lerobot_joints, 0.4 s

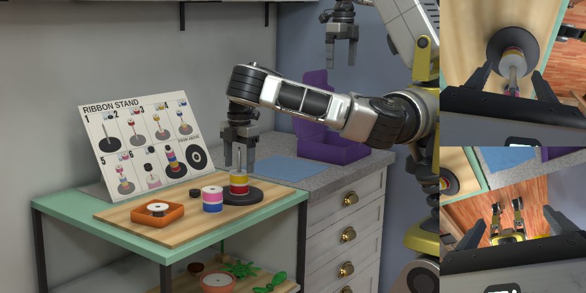R joints 151 29 -119 89 -39 99 -130, 378 -141 1245, 0 0 -100, 0 -100 0, 110. L joints 112 41 -117 94 -74 77 134, 477 206 978, 0 0 -100, -100 6 0, 76. Torso joints 409. Base. Camera -513 1303 1412, 68 -69 -25, -72 -70 0
{"right_j1.pos": 151.3, "right_j2.pos": 28.8, "right_j3.pos": -118.7, "right_j4.pos": 89.0, "right_j5.pos": -39.2, "right_j6.pos": 98.8, "right_j7.pos": -129.8, "right_grip.pos": 100, "left_j1.pos": 112.2, "left_j2.pos": 40.7, "left_j3.pos": -116.7, "left_j4.pos": 94.2, "left_j5.pos": -73.9, "left_j6.pos": 77.3, "left_j7.pos": 134.3, "left_grip.pos": 70, "t1.pos": 409.0, "forward.pos": 0.0, "left.pos": 0.0, "turn_left.pos": 0.0}

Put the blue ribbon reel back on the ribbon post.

{"right_j1.pos": 151.3, "right_j2.pos": 28.8, "right_j3.pos": -118.7, "right_j4.pos": 89.0, "right_j5.pos": -39.2, "right_j6.pos": 98.8, "right_j7.pos": -129.8, "right_grip.pos": 100, "left_j1.pos": 118.3, "left_j2.pos": 40.5, "left_j3.pos": -113.3, "left_j4.pos": 91.9, "left_j5.pos": -69.0, "left_j6.pos": 85.4, "left_j7.pos": 136.3, "left_grip.pos": 70, "t1.pos": 409.0, "forward.pos": 0.0, "left.pos": 0.0, "turn_left.pos": 0.0}
